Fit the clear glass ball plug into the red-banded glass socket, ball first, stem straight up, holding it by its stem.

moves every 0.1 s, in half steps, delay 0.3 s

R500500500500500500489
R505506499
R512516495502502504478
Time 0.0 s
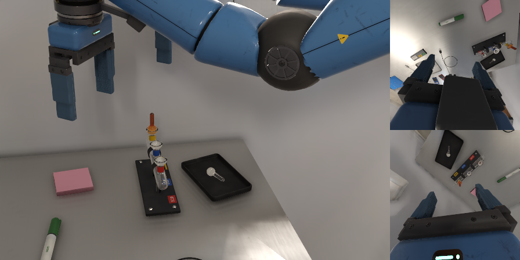C529 R496588491500600500461500408094e572551479 L464586428500600500539500592094e535550398

R525534493503506506500
R537554491506508510484 L503498499
R543568490507510511500
R546574487507512511489
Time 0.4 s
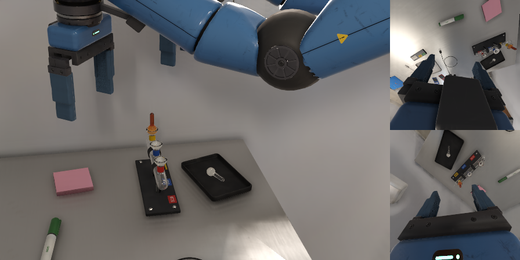C529 R499592490498600501459500409072e576556478 L464586428500600500539500592094e535550398

R546576487508512514500
R545578489508512514489
R541578489508512514500
R538580490508512514493
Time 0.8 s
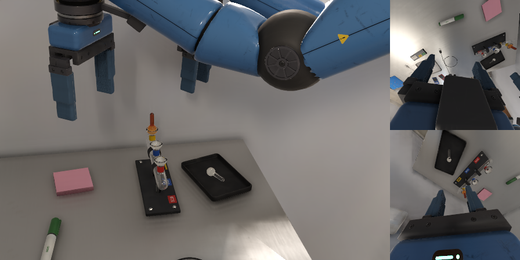C529 R507606488490599507452501412050e587568475 L464586428500600500539500592094e535551398

R535582490508512514500
R531582490510512515500
R526582492510512515500
R517582494510512515500
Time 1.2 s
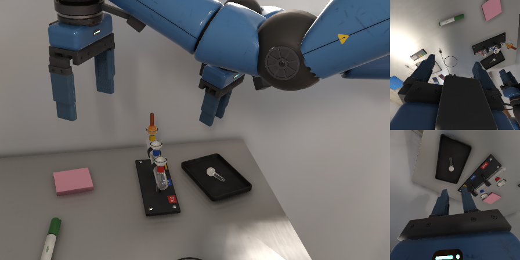C529 R516624486481597514444501417032e604579472 L464586428500600500539500592094e535551398

R511568497507510511500
R505544496505508507500
R501524498503504506500
hold
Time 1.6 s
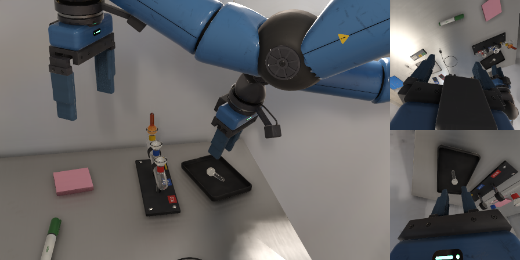C529 R521642484472593523437501422032e616584469 L464586428500600500539500592094e535551398

hold
hold
hold
R500508500
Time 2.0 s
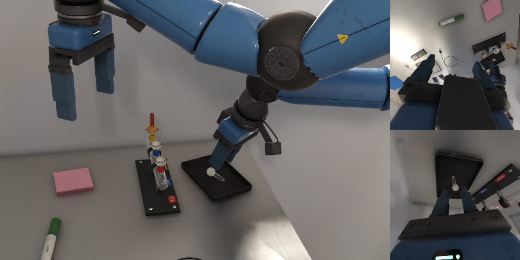C529 R521646484469592526435500424032e619585468 L464586428500600500539500592094e535551398

R500520500500502500500
R500528500
R499532497500502500500
R499530497
R500522500
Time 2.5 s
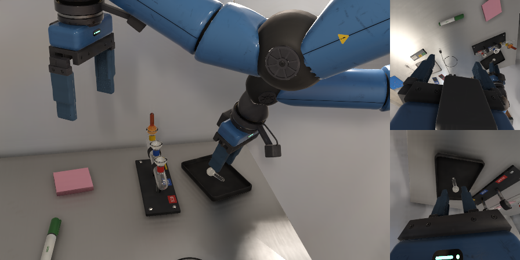C529 R521648484470592526434500424032e618585468 L464586428500600500539500592094e535551398

R500514500
R502508501
R500504500
hold
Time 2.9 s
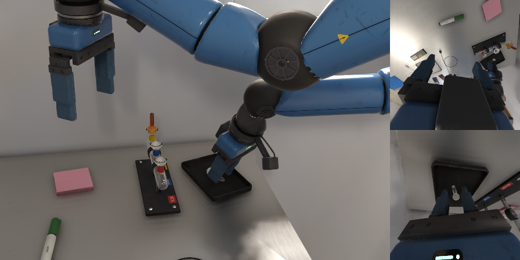C529 R521655484470592526434500425032e617584468 L464586428500600500539500592094e535551398

hold
R503498499500500500474
hold
R500500500
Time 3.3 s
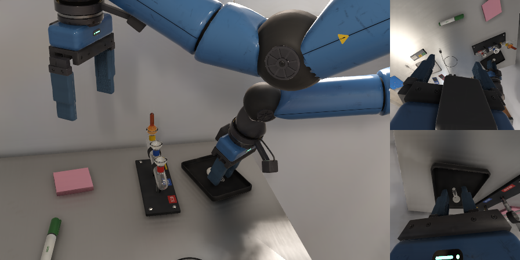C529 R521656484470592526434500425032e616584468 L464586428500600500539500592094e535551398

hold
hold
hold
hold
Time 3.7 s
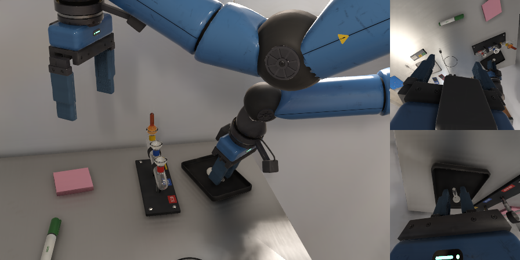C529 R521656484470592526434500425012e616584468 L464586428500600500539500592094e535551398

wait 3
R501488498496502500500
R501474498493506500500
R499462497485512503500
R498456499477516503500
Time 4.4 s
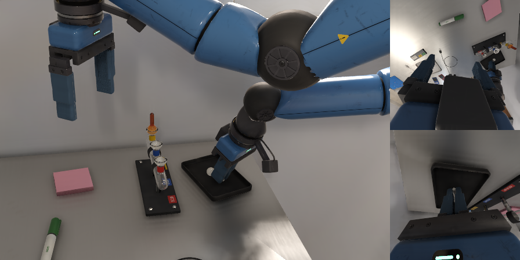C529 R521656484470592526434500425008e616584468 L464586428500600500539500592094e535551398

R497462498477516503500
R497474498483512502500
R498488499
R500496500497502501500
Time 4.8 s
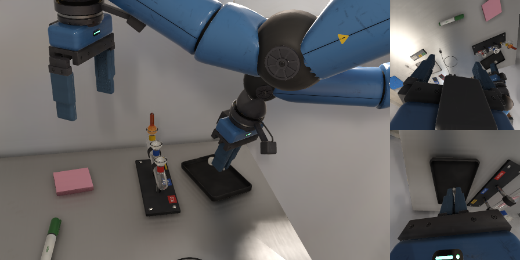C529 R521647483470594517427489432008e618584469 L464586428500600500539500592094e535551398

hold
R500500500500500500500
hold
R500498500
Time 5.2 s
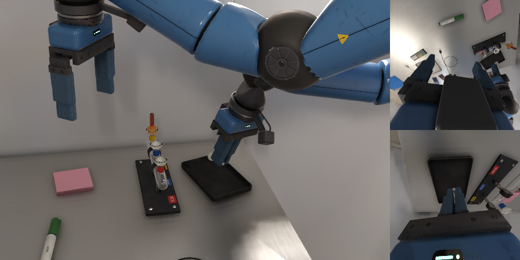C529 R520645483470595512424485436008e617584470 L464586428500600500539500592094e535551398

R499488497493504500500
R497478494486510501500
R493468492479516504500
R494460487473520503500
R492458486470522504500
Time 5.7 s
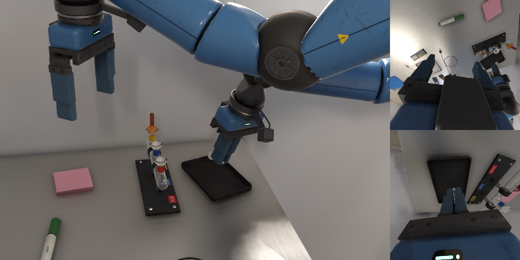C529 R520644483470595510423482439008e617584470 L464586428500600500539500592094e535551398

R490460485470522504500
R489466482468522503500
R488468481468522503500
R488470481469522505500
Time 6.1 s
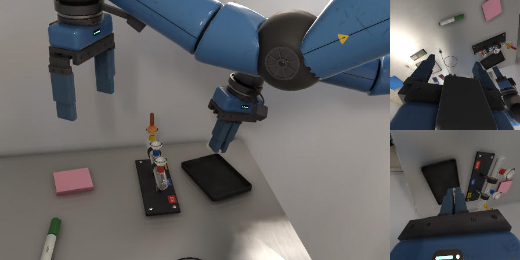C529 R518634479468594493415468459008e616584472 L464586428500600500539500592094e535551398

R488470481469522505500
R488474481470522504500
R486476480470520504500
R486478480469520505500
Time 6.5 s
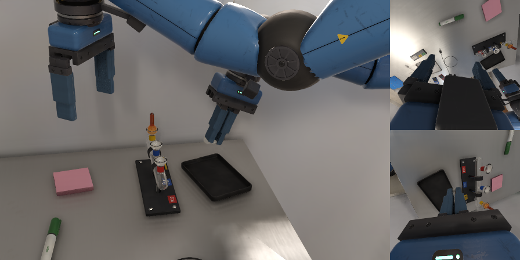C529 R515628475462590477411458483008e616584474 L464586428500600500539500592094e535551398

R487480479469522505500
R489484480470522504500
R489486480470522504500
R486488480470522504500
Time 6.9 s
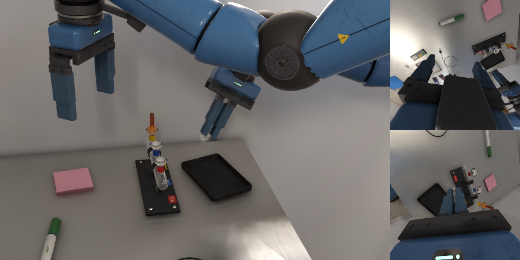C529 R512623471455582464411454508008e616584475 L464586428500600500539500592094e535551398

R488490481470522504500
R488490481469522505500
R488492481469522505500
R488494481470522504500
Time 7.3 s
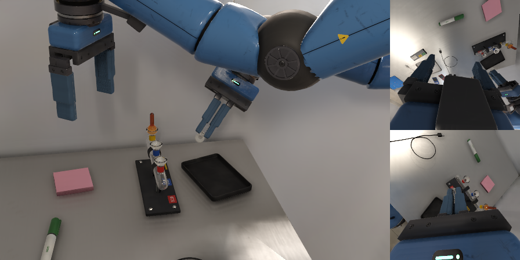C529 R509620467447572456415456529008e618584475 L464586428500600500539500592094e535551398

R489496482470522504500
R489496482469522505500
R490498485469522505500
R492500486470522504500
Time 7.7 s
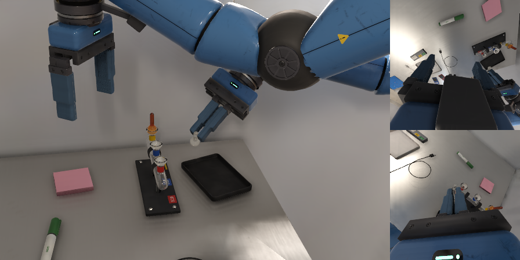C529 R507619463437560450423463553008e621585474 L464586428500600500539500592094e535551398

R492500486470522504500
R492500486469522505500
R493502489469522505500
R493502492470522504500
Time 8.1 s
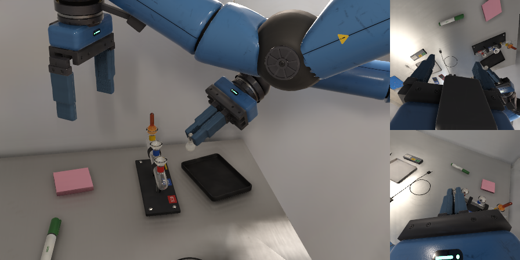C529 R504619460427546449435476572008e625586473 L464586428500600500539500592094e535551398

R496504491472520505500
R497502494479516504500
R498502496486510501500
R499500497492504502500
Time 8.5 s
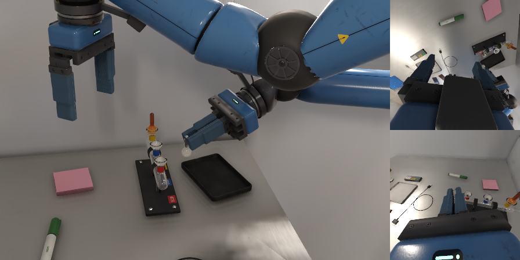C529 R503619457418532453449493586008e628587471 L464586428500600500539500592094e535551398

hold
R500500500500500500500
hold
hold
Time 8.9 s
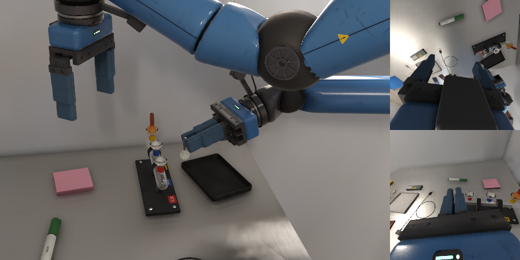C529 R502620457414526456454500589008e630587470 L464586428500600500539500592094e535551398

R491500504
R478500510
R462500518
R453504522
R458512517
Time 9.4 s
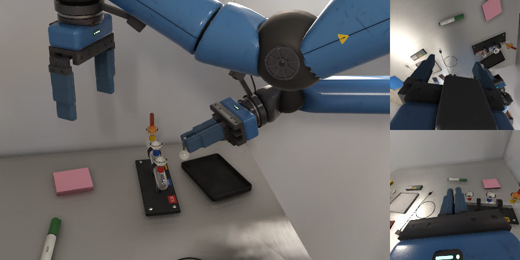C529 R501620457414526456454500589008e627587471 L464586428500600500539500592094e535551398

R470520513
R486520508
R496514502
R503512499
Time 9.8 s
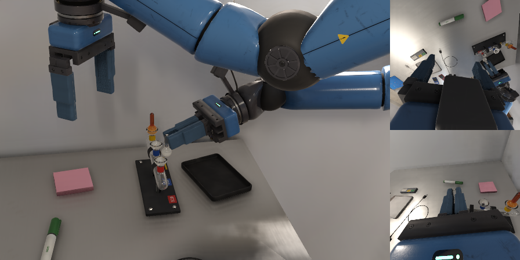C529 R492621461414526456454500589008e619585473 L464586428500600500539500592094e535551398

R501508498
R500506500
R500506500
hold
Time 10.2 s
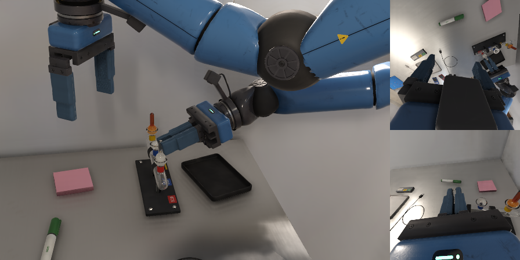C529 R491625462414526456454500589008e615583474 L464586428500600500539500592094e535551398

hold
R501504498500500500524
hold
hold
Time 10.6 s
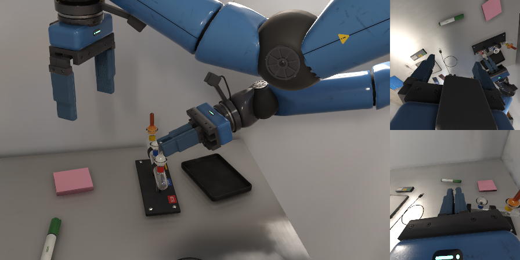C529 R490626462414526456454500589008e615583474 L464586428500600500539500592094e535551398

hold
R500500500
hold
R502498501500500500507
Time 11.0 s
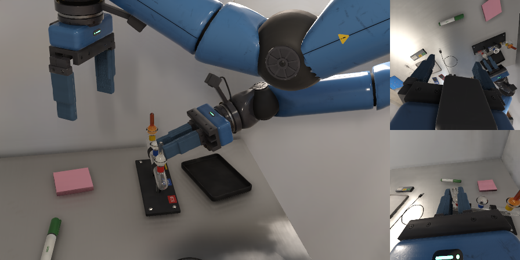C529 R490626462414526456454500589031e615583474 L464586428500600500539500592094e535551398

R507492504
R514486508501500498506
R525472512
R537458516500500500505
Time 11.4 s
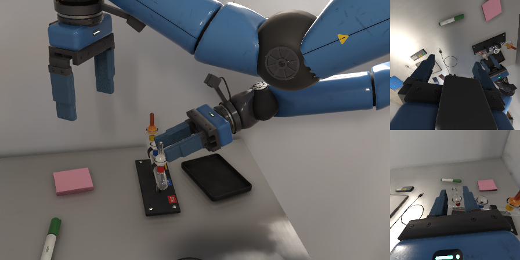C529 R491626462414526456454500589039e615584474 L464586428500600500539500592094e535551398

R543450522
R544446523
R534458517
R520474509
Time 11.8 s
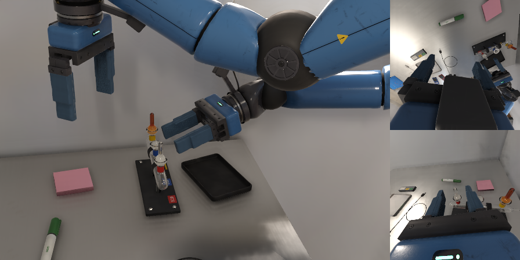C529 R496621464414527456454500589050e622586473 L464586428500600500539500592094e535551398

R508486502
R502496501
hold
hold
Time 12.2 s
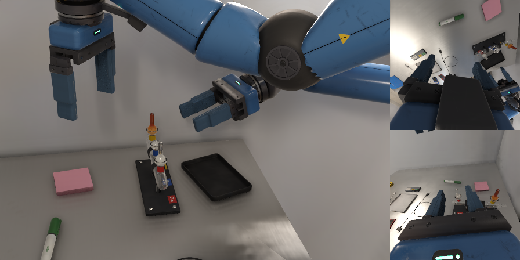C529 R504611468414527456454500589050e630587472 L464586428500600500539500592094e535551398

hold
hold
hold
hold
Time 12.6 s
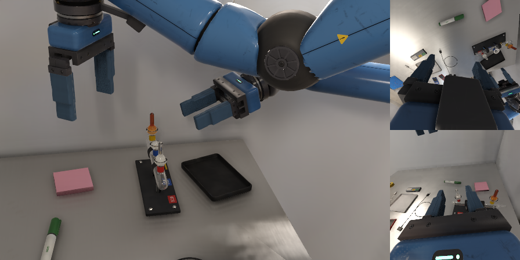C529 R503611468414527456454500589050e630587472 L464586428500600500539500592094e535551398

hold
hold
hold
hold
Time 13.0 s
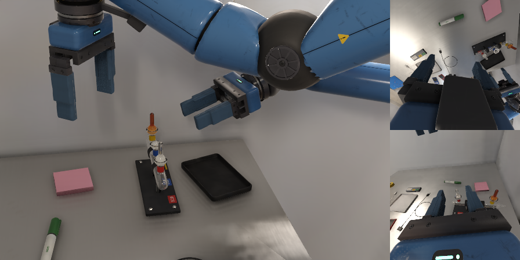C529 R504611468414527456454500589050e630587472 L464586428500600500539500592094e535551398

hold
hold
hold
hold
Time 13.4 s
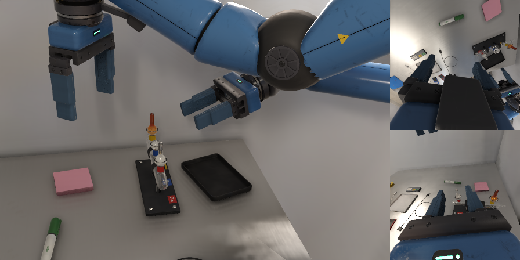C529 R503611468414527456454500589050e630587472 L464586428500600500539500592094e535551398

done
